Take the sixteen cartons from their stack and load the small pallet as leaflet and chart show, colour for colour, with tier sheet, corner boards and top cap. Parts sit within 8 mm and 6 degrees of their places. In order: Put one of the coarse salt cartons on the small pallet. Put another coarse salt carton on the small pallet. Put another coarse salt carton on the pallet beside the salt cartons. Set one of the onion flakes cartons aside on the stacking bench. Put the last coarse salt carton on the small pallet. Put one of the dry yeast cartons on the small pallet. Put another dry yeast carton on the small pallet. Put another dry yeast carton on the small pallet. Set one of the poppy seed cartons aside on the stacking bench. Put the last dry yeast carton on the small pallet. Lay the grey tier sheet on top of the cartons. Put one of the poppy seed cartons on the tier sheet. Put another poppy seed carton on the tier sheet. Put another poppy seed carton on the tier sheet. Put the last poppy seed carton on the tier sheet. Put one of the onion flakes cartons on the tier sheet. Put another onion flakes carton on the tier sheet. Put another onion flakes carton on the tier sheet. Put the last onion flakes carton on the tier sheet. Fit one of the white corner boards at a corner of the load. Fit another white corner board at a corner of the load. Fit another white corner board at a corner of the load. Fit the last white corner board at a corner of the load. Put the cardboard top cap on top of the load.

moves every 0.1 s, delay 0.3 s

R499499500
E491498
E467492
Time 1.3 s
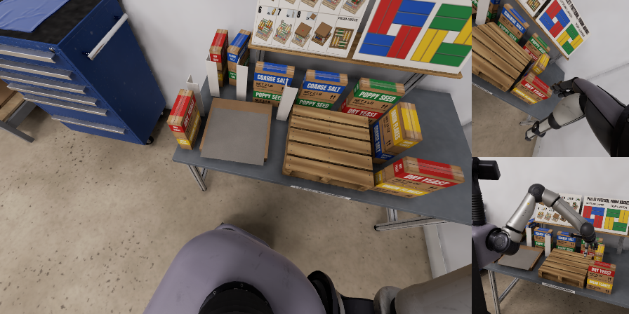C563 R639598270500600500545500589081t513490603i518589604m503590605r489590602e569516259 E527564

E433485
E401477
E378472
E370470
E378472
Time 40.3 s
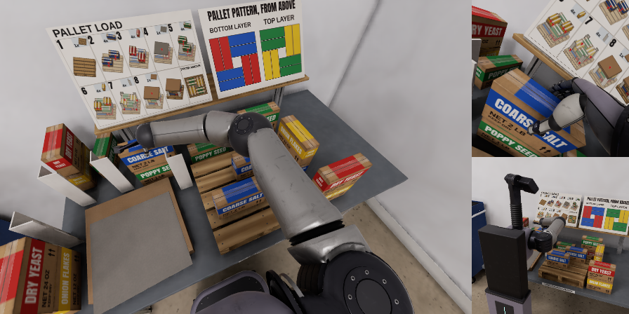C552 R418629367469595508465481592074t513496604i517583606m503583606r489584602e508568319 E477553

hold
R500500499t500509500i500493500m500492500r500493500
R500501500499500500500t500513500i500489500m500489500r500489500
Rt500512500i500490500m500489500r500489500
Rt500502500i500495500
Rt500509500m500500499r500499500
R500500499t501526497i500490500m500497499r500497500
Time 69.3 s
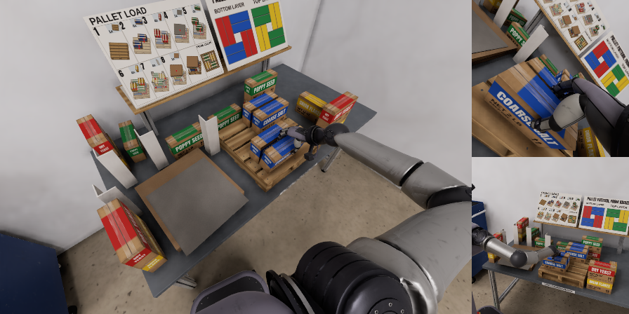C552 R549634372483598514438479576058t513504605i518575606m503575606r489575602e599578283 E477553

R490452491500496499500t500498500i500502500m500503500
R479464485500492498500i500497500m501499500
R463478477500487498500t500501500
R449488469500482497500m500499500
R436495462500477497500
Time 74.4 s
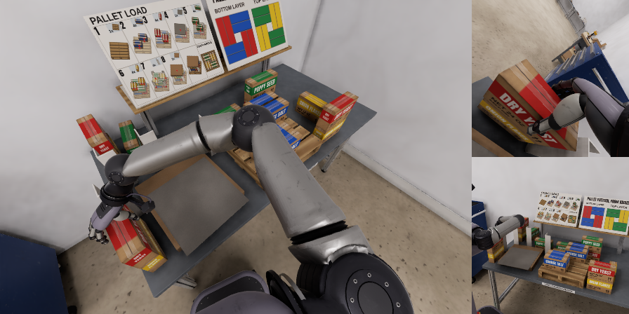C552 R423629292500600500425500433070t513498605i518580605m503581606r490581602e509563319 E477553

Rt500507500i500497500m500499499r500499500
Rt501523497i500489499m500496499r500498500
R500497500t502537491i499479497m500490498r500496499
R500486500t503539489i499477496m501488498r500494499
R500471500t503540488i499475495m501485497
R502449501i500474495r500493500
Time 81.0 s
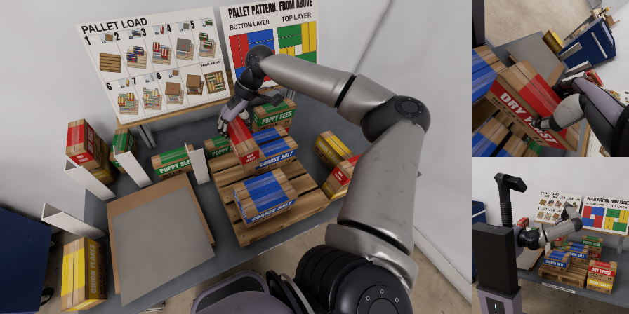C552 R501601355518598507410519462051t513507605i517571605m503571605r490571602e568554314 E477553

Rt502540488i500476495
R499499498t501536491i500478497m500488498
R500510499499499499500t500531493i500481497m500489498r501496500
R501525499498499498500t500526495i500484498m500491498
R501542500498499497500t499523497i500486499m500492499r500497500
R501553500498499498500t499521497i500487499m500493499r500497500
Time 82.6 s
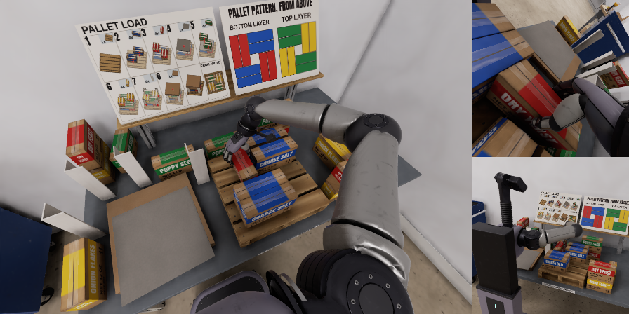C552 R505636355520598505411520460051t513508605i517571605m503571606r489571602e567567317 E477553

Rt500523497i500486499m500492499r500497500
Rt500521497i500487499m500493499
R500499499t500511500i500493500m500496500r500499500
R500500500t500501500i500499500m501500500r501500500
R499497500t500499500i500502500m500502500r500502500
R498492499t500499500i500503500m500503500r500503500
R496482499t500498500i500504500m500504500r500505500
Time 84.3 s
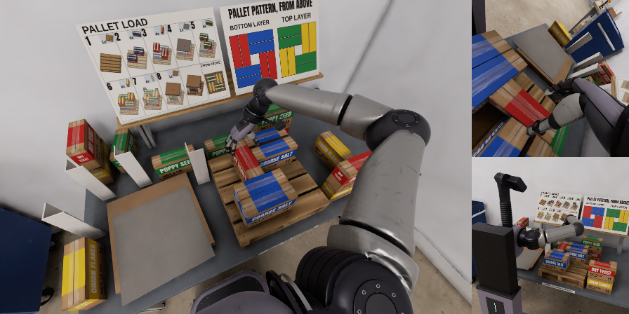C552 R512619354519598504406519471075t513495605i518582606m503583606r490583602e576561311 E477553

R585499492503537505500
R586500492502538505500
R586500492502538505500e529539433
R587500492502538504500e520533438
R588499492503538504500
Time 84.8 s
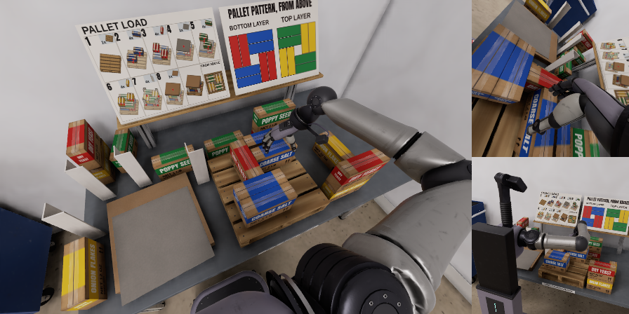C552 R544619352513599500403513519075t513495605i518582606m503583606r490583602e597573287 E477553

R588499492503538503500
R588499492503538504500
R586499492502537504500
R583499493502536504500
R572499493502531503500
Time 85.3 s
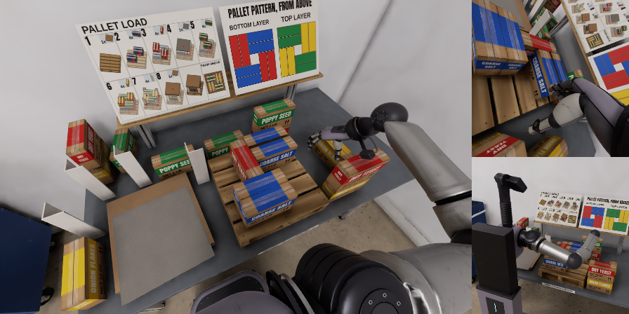C552 R578619350506600499425505566075t513495605i518582606m503583606r490583602e603584264 E477553

R557500495502525502500
R538500496501517501500
R520499498501510500500
R508499499
hold
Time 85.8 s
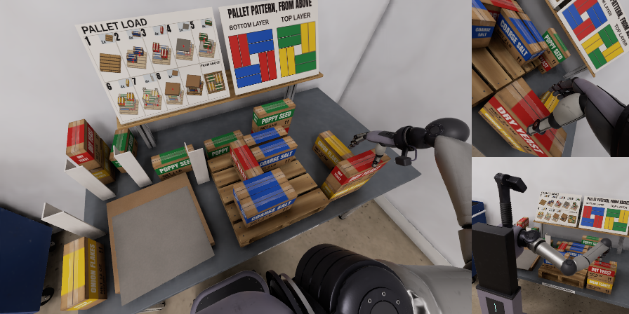C552 R606619347500600500458500591075t513495605i518582606m503583606r490583602e603587256 E477553

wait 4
R498500501
R498500502
hold
hold
hold
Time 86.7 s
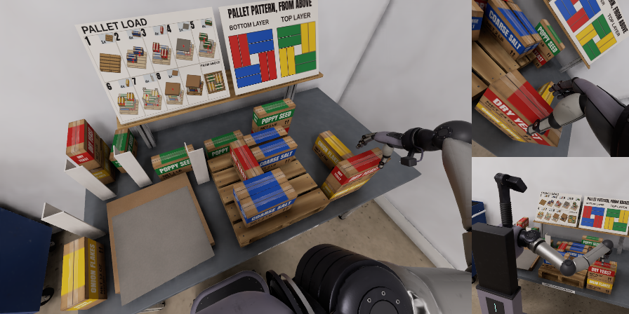C552 R608619347500600500461500592075t513495605i518582606m503583606r490583602e603587255 E477553

hold
R498510500
R497520500500500501500e498508499
R497527500
R498527500
R499519500
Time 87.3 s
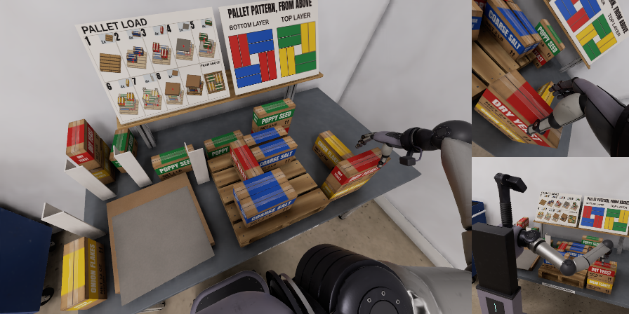C552 R608620348500600500461500592075t513495605i518582606m503583606r490583602e603588255 E477553

hold
hold
hold
hold
R499501500t499503500i500497500m500497500r500495500
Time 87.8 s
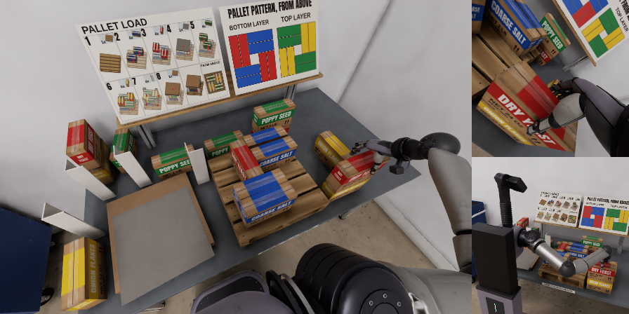C552 R608628347500600500461500592075t513495605i518582606m503583606r490583602e603590255 E477553

R499502500499500499500t499511500i500489500m500489500r500487500
Rr500487500
Rt500509499i500491499m500489499r500494500
Rt500499500i500501500m500500499
Rt501514500i500495500m500498499r500497500
Rt502530496i500486499m500495499r500495500
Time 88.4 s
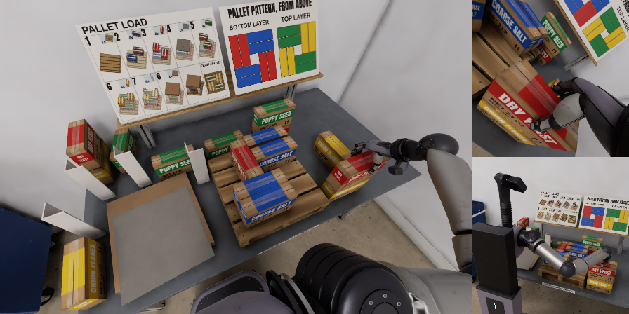C552 R608629347500600500461500592056t512504605i517572606m503573606r490571602e603590255 E477553

R498498500500499500500t503539492i500481498m500491499r500494500
R495489500500497500500t503536492
R491479500501494501500t503539489i499476496m501486498r500493500
R481474499501485502500i499476495
R471474498502477503500t501538489
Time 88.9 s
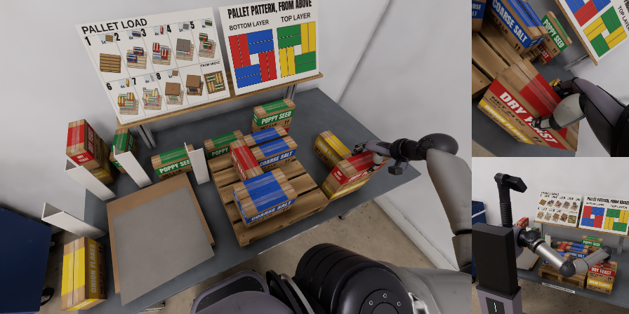C552 R608629347500600499461501592051t513507605i518571606m503571605r490571602e603589255 E477553

R462476497502469504500
R458478497502465505500
R456478497502463505500t500535492i500480497m500489498
R455479496502462505500t499532493i500482497m500490498e499495525
R455479496502461505500t499529494i500483497m500491498r501495499
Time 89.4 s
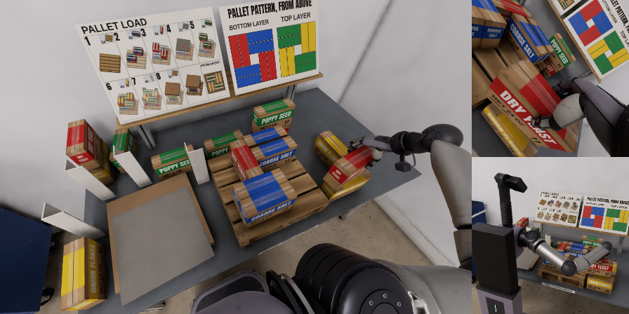C552 R598621347497600500438498578051t514507605i517570605m503570605r489570602e603588258 E477553

R455480496502461505500t498526496i500486499m501492499
R455480497502462505500t499525496r500496499
R455481497501462505500r500496500
R455480497501462506500t500529495i500485498
R455480496501462505500t501537491i500480496m500489497r500494500
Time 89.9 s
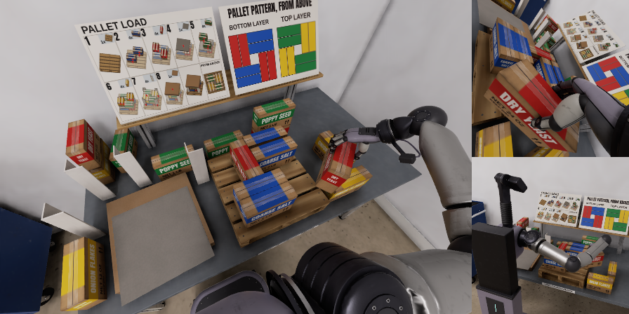C552 R581614345490600500407491536051t513506605i517570606m503570605r490570602e602585268 E477553

R456481496502463505500t502540490i500478496m500488498
R459483496502466505500t502540489m500488497
R467485497501472504500
R475488498501479503500t502539490i499479496
R485491498500487502500t502537491i499480496m500489498
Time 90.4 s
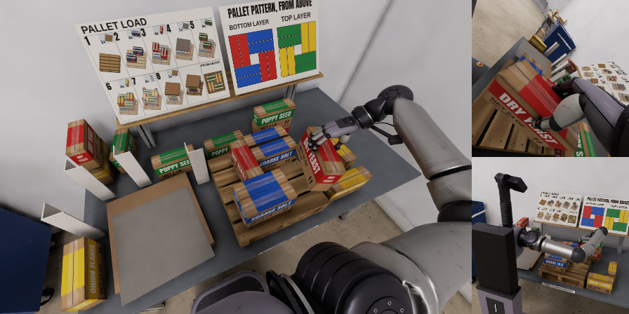C552 R563608344485599495403484484051t512506605i518569606m503570605r490570602e599576281 E477553

R492494498t501534492i499482497m500490498
Rt501532493i500484497m500491498r501495499
Rt500530495i500485498m501492499
R499497499t500528495i500486498
Rt500527496m501493499r500496500
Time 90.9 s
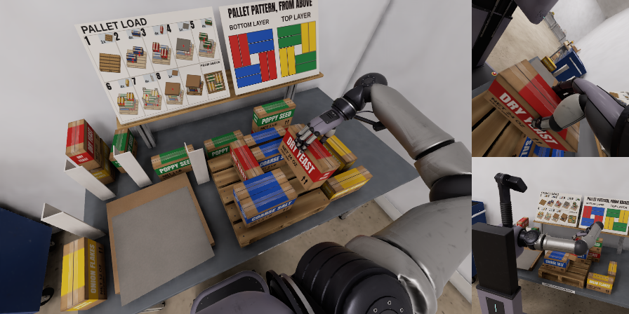C552 R555605343483598492410481462051t512506605i517570606m503570605r489570602e597572287 E477553

R499504499t500526496i500487498
R499515497500499501500t501530495i500485498m500492498
R498530496499499501500t501534493i500483497m500490498r500495499
R498543497499499501500t502539491i499480497m500489498r500494499
R499551498t502540489i499479496m500488497
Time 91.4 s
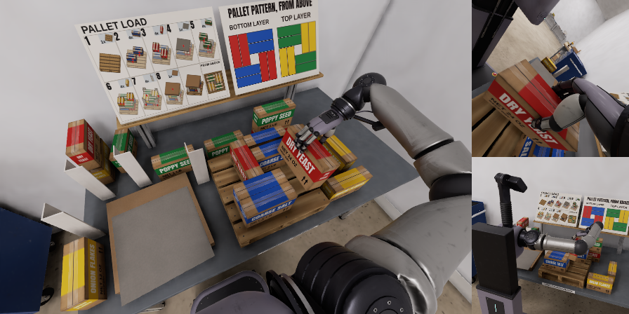C552 R555606343483598492410481461051t512506605i518570605m504570605r490570602e597572287 E477553

R499555499
R498552499t502539490i500480496m500489497
R494543499t502537491i500480497m501489498
R492532500t501534492i500482497m501490498
R491521501t501531494i500484498m501491498r501495500
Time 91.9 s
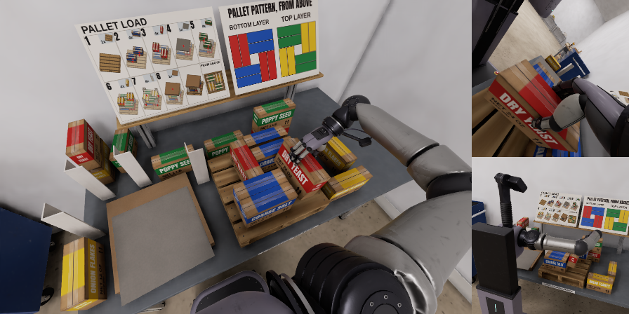C552 R554625343482598490410479460051t512506605i517570605m503570605r489570602e596573289 E477553

R493512501t500529495i500485498m500492498
Rt500527496i500486499r501496500
Ri500487499m500493499
R499498499i500487498
Rt501533493i499483497m500491498r500495499
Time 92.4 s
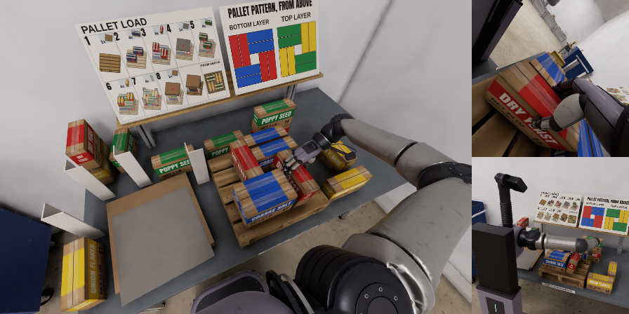C552 R552637343482598490410480460051t512506605i518570605m503570605r490570602e594572293 E477553

Rt502539490i499479496m500489497r500494499
R499500499t501531495i500484498m500491499r500495500
Rt500511500i500495500m500497500r500499500
R500499500500499500500t500499500i500501500m500501500r500501500
Rt500498500i500502500m500502500r500502500
R501500501t500497500i500503500m500504500r500504500
R501499501t500496500i500504500m500504500r500505500
R502496501t500492500i500511500m500512500r500510500
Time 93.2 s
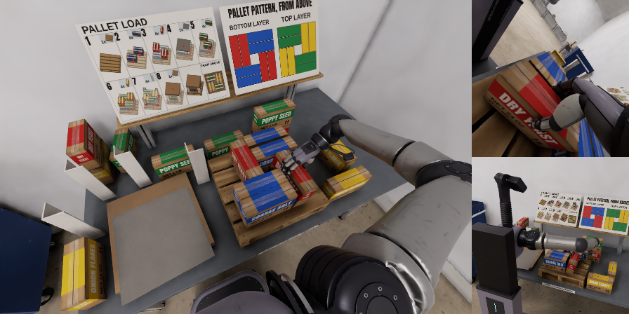C552 R552637344482598491411480460055t513504605i517572606m503572605r490572602e594572293 E477553

R502489501i500511500m501512500
R503480501t500496500i500509499m501510499
R503467501i500504499m501507499r500502500
R503455501i500502499m500500499
R501449500500501500500t500501500i500499500m500497501
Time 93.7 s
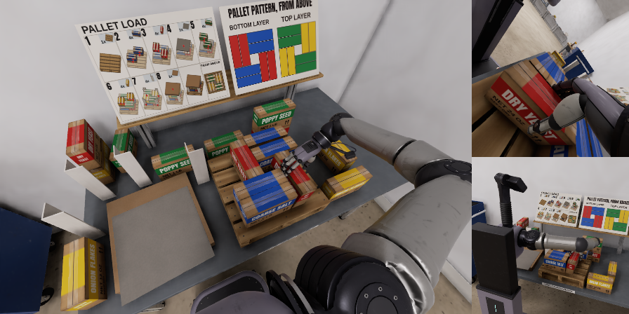C552 R553635344482598490411480460077t512495605i518585606m504585605r490583602e594572293 E477553

R496450497501504499500i500499500m499496501
R484461492503511497500i500500499
R472475487506518495500i500502499
R462487482508524494500m500499500
R457494481509526494500
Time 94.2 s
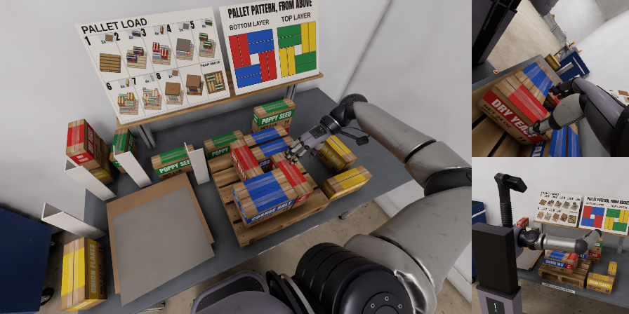C552 R552617344483598492409481463073t512496605i517580607m503584606r490583602e597573288 E477553

R461496483509524495500
R468497487507519497500
R480498491505512499500
R490499495502506500500
hold
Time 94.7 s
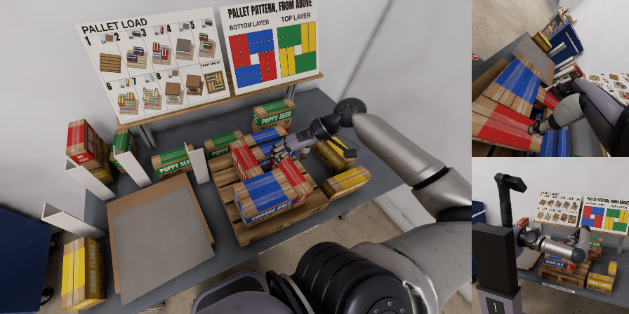C552 R538614338491599508401492492072t512496605i517579607m503583606r490583602e601581276 E477553

hold
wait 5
R500500499
hold
hold
R499500500
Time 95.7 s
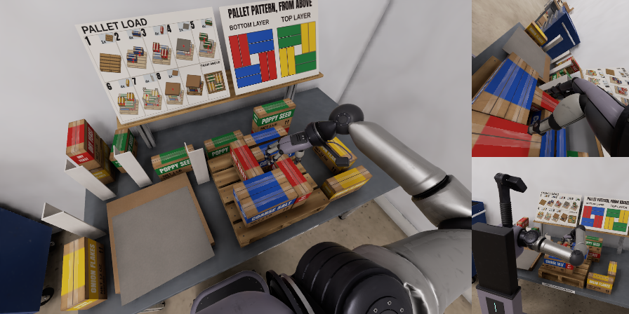C552 R536614337492599510400492497072t512496605i517579607m503583606r490583602e602582275 E477553

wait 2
B501500502
B503500510
B506501521
B510501532
B513501543
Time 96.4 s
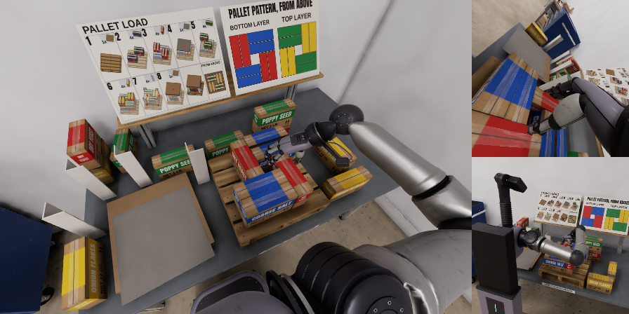C552 R536614337492599510400492497072t512496605i517579607m503583606r490583602e601582275 E477553

B516502552
B518503560
B521503567
B522503573
B523503577
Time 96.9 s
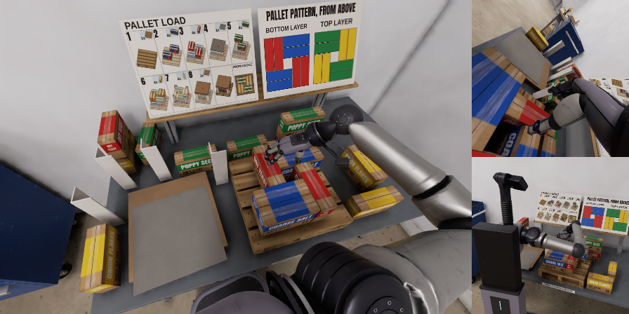C552 R536614337491599510400492497072t512496605i517579607m503583606r490583602e601582275 E477553

B524503579
B524503579
B524504578
B523504576
B522503572
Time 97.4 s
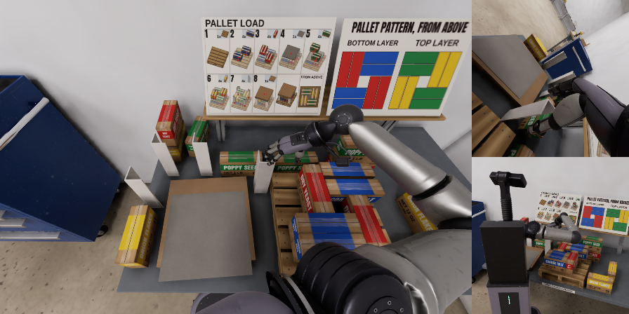C552 R536614337492599510400492497072t512496605i517579607m503583606r490583602e601582275 E477553

B520502566
B518502559
B515502551
B512502541
B509501531
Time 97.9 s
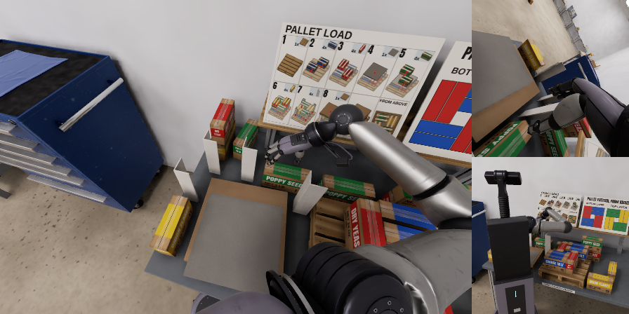C552 R536614337492599510400492497072t512496605i517579607m503583606r490583602e602582274 E477553

B506501520
hold
hold
hold
hold
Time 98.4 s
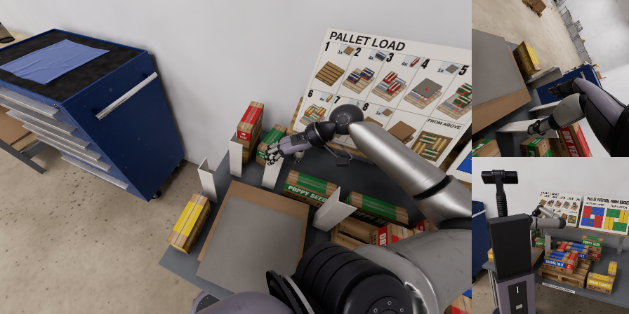C552 R536614337492599510400492497072t512496605i517579607m503583606r490583602e602582274 E477553

hold
R495500512501502499500
R491499526502505499500
R485499545503508498500
R480500560503511497500
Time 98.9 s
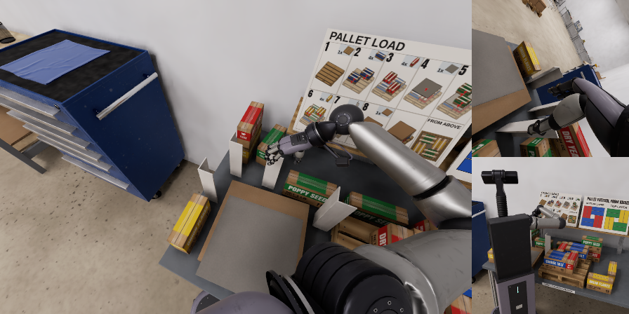C552 R536614338492599510400492498072t512496605i517579607m503583606r490583602e601582275 E477553

R476500571504513496500
R474500577505514496500
R473499579506515496500
R473499580507515496500
R473498580507515496500
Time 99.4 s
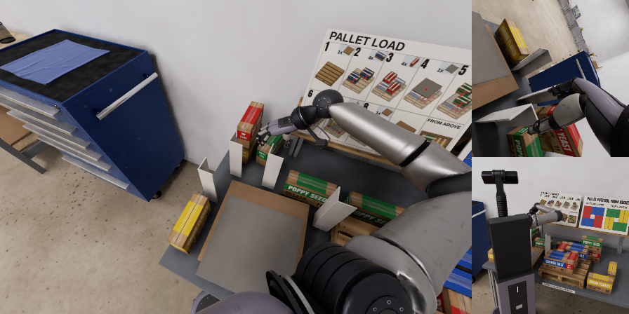C552 R529614361497599514401496512072t512496605i517579607m503583606r490583602e594568293 E477553

R473499578506514496500
R476500568506513497500e443495540
R479503555505511497500e450503531
R486509538504508498500
R491514523
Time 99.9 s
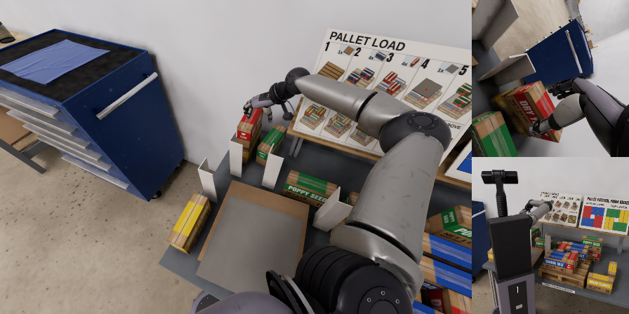C552 R519614392506598521405500531072t512496605i517579607m503583606r490583602e572559313 E477553

R496513512
R498508505
hold
hold
hold
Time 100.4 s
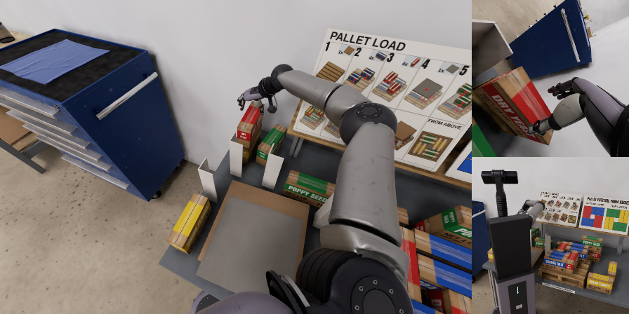C552 R516618403509597523407500537072t512496605i517579607m503583606r490583602e562562319 E477553

hold
hold
R500498498
hold
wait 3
R499510500
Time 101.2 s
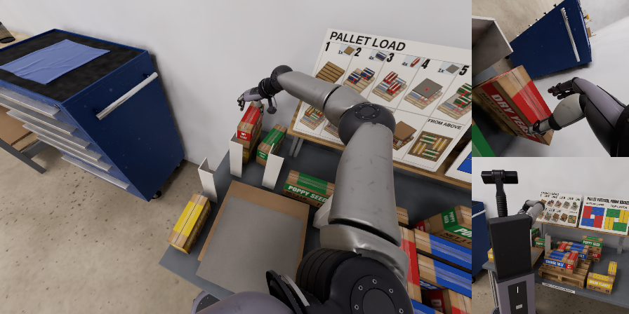C552 R516619403510597524407500537072t512496605i517579607m503583606r490583602e562562319 E477553

R499521501500501500500
R500528502
R501528503
R501519501
R500510500
hold
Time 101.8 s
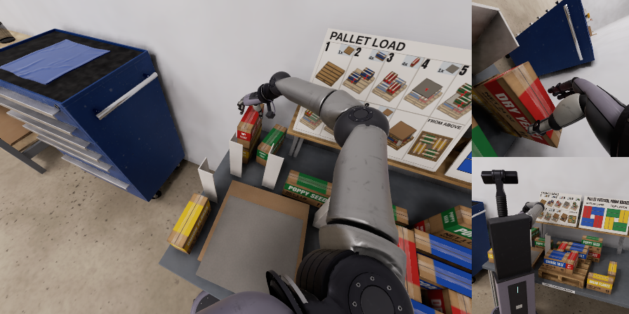C552 R516626404510597523407500538072t512496605i517579607m503583606r490583602e560565320 E477553

Ri500503498
Ri500503498
hold
R500500499t500508500i501500498m500492500r500492500
R501501500501499500500t500511500i501496498m500489500r500488500
R502501501t500510500m500489500r500489500
R501501500t500509500i500492499
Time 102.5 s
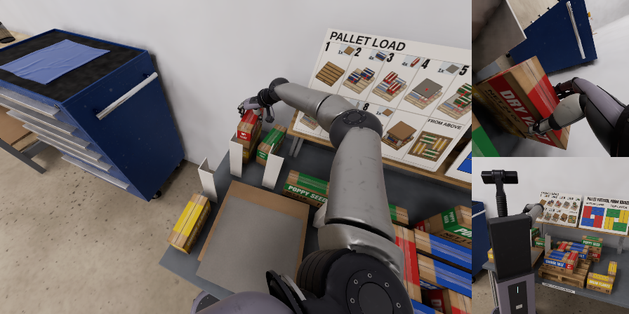C552 R516629404510597523407500538072t512497605i517579607m503582606r490583602e560567320 E477553

Rt500497500i500495500m500500499r499500500
Ri500494500r500501500
Rt500507499i500496500m500497499r500499500
Rt501525497i499487499m500492499r500497500
R501491499t503538491i499479497m500488498r500495500
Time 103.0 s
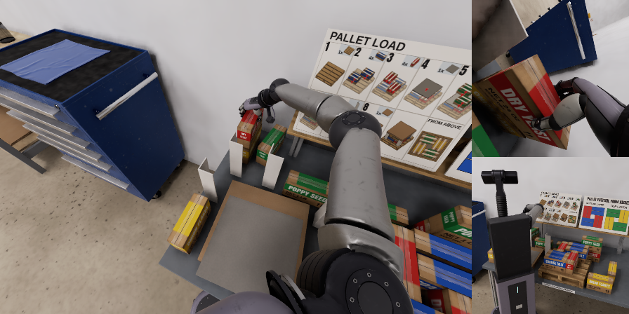C552 R516630404509597524407500537056t513504605i518572605m503573605r489573602e560567320 E477553

R500478499t503539490i499476496m500487498r500494499
R499457499t503540489i500474495m501485498
R498433499r500494499
R498418497t501540488
R497416496500499499500t500538490i499477496m500488498e498470495
R490426491500496498500t499534492i499480497m500489498
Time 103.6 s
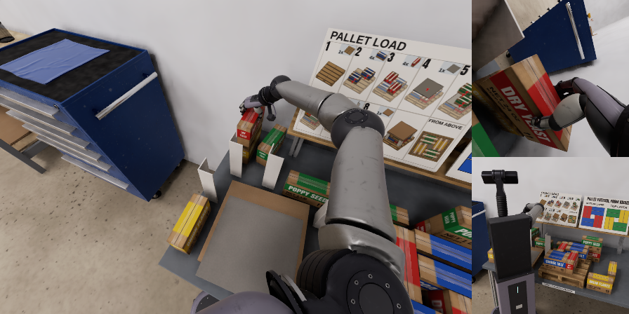C552 R516623404509597524407500537051t514507605i518570605m503570605r489570602e561563319 E477553

R479440483499492497500t499531493i499482497m500490498r500496500
R467458473499487495500t498527495i499485498m500491498
R456474462499483493500t498524496i500486498m500492498r501497500
R454486449499481492500
R457493436499480493500t498525496i500485498
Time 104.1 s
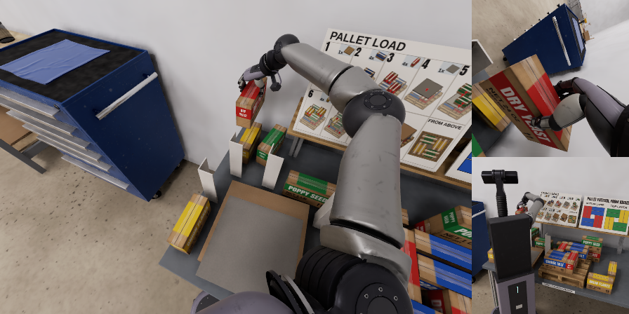C552 R513595401510597524405502532051t514507605i518570605m503570605r489570602e559552317 E477553

R465496424499481493500t499528495i499483498m500491499
R473497415499483494500t499533493i499481497m500489498r500496500e527488482
R478498412499485494500t500537491i499479496m501488498r500495500
R481498413499486495500i500478496
R484498423499488496500
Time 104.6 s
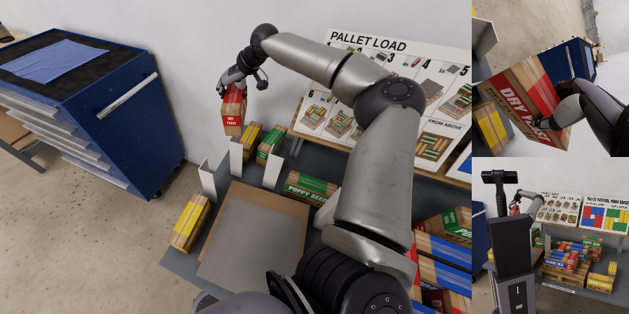C552 R497591379513596526401512507051t513507605i518570605m503571605r490571602e564545312 E477553

R488498438499490497500
R492498457t500535492i499479497
R495498475499496498500t500534492i499480497m500489498r500496499
Rt499532493i499481497
Rt499531493i499482497m500490498
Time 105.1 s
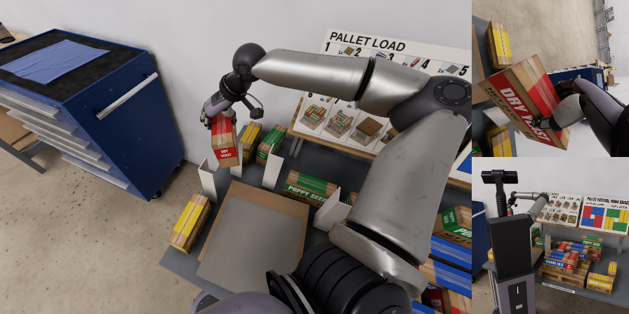C552 R490592350515595528402518490051t513507605i519570605m504571605r490571602e571542307 E477553

R499497497500500500500t499530494r500496500
hold
hold
hold
B495497493
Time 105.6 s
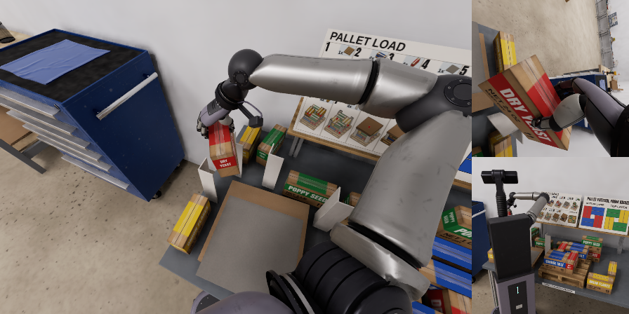C552 R489592346515595528403519487051t513507605i518570605m504571605r490571602e571541307 E477553

B486493480
B475488465
B465484453
B457480442
B452478434
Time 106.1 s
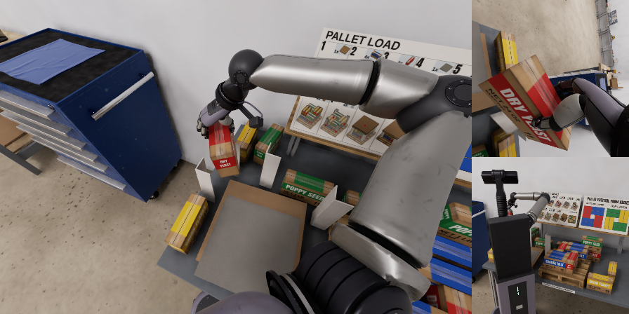C552 R490592345515595527403519487051t513507605i518570605m504571605r490571602e576541303 E477553

B448477429
B446477426
B447477427
B450478431
B455480437
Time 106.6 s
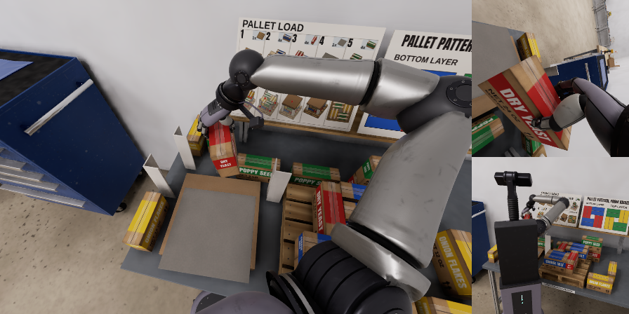C552 R489592345515595527403519488051t513507605i518570605m504571605r490571602e576541302 E477553

B461483446
B470486458
B480490472
R497498501 B490495486
hold
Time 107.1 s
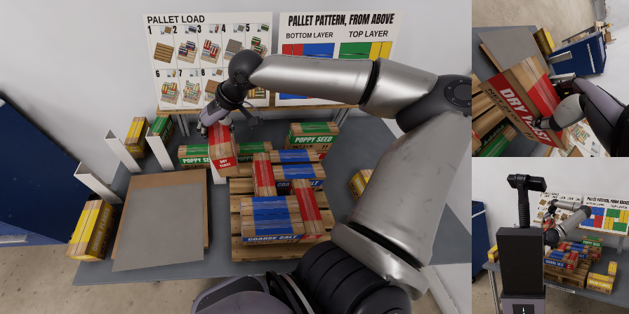C552 R489592346515595528403519488051t513507605i518570605m504571605r490571602e572541305 E477553

hold
hold
hold
hold
hold
